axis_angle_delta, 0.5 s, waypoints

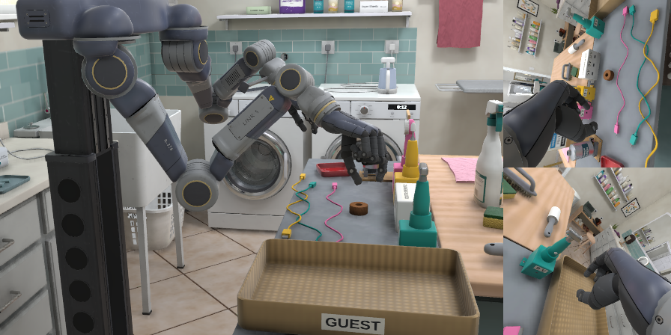R 584 -158 188, 20 -25 -95, 96 -17 24, 15, tips 15 26 124, 15 68 126, 6 43 74, -9 40 66, -21 39 60. L 400 271 188, 27 32 -91, -77 64 0, 15, tips 15 -26 124, 15 -68 125, 6 -44 75, -10 -40 66, -21 -39 59. Base. Camera 642 -1280 517, -24 93 -27, 97 24 -2

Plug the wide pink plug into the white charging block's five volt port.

right position: -6.6 5.4 -8.4; rotation: -0.80 0.38 0.46 35.0; gripper: 1.6; thumb: 0.1 -0.1 0.0; index: 0.0 0.0 0.0; middle: -0.1 0.0 0.0; ring: 0.0 0.1 0.0; little: 0.0 0.0 0.0
left position: 0.0 0.0 0.0; rotation: 0.98 -0.13 -0.13 0.1; gripper: 1.6; thumb: 0.0 0.0 0.0; index: 0.0 0.0 0.0; middle: 0.0 0.0 0.0; ring: 0.0 0.0 0.0; little: 0.0 0.0 0.0
